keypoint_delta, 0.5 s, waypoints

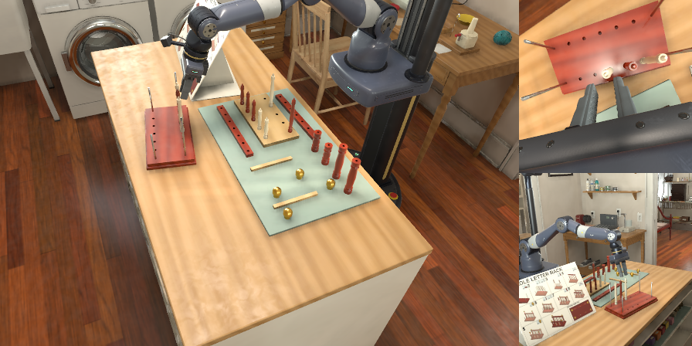R -197 716 1043, -31 95 -6, -21 0 98, 25. Base. Camera 891, 3 71 70, 100 -4 0

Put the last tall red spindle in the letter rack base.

R709497512488496497489496506 B500500500
